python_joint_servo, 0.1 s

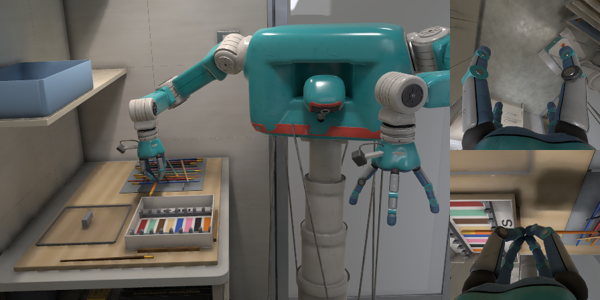R joints -31 57 17 127 -115 93 40, 197 -479 887, -2 9 -100, -90 43 6, 3, tips 0 -8 122, 9 0 123, 0 9 123, -9 0 123. L joints 74 48 -67 89 -95 90 -34, 503 204 1011, 0 0 -100, 0 -100 0, 126, tips 0 73 123, 73 0 123, 0 -73 123, -73 0 123. Torso joints 519. Base. Camera 1394 208 1387, -89 -34 -29, -35 94 -4
right.servo_j([-0.538, 0.999, 0.301, 2.219, -1.999, 1.629, 0.698])
right.gripper.move(0.003)
right.move_thumb(0.000, -0.008, 0.122)
right.move_index(0.009, 0.000, 0.123)
right.move_middle(0.000, 0.009, 0.123)
right.move_ring(-0.009, 0.000, 0.123)
left.servo_j([1.296, 0.829, -1.163, 1.559, -1.652, 1.576, -0.598])
left.gripper.move(0.126)
left.move_thumb(0.000, 0.073, 0.123)
left.move_index(0.073, 0.000, 0.123)
left.move_middle(0.000, -0.073, 0.123)
left.move_ring(-0.073, 0.000, 0.123)
torso.move(0.519)
base.move(0.000, 0.000, 0.000)

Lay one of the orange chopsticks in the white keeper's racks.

right.servo_j([-0.343, 0.978, 0.158, 2.190, -1.891, 1.690, 0.804])
right.gripper.move(0.000)
right.move_thumb(0.000, -0.002, 0.119)
right.move_index(-0.004, 0.000, 0.115)
right.move_middle(0.000, -0.004, 0.115)
right.move_ring(0.003, 0.000, 0.115)
left.servo_j([1.296, 0.829, -1.163, 1.558, -1.651, 1.576, -0.598])
